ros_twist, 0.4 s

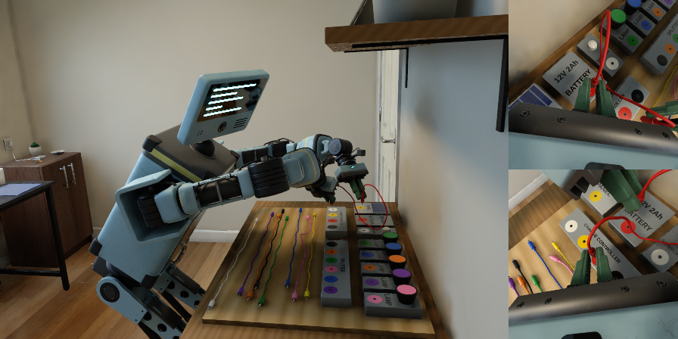R 556 159 133, 33 58 -75, 88 -48 0, 11. L 666 191 135, 35 -58 -74, -86 -51 0, 11. Base. Camera 587 -1313 631, -20 95 -25, 98 19 -6

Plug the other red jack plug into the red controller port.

right_twist: {linear: {x: 0.006, y: 0.000, z: -0.060}, angular: {x: 0.00, y: 0.00, z: 0.00}}
right_gripper: {position: 0.000}
left_twist: {linear: {x: -0.001, y: -0.004, z: -0.063}, angular: {x: 0.00, y: 0.00, z: 0.00}}
left_gripper: {position: 0.000}
cmd_vel: {linear: {x: 0.000, y: 0.000}, angular: {z: 0.000}}
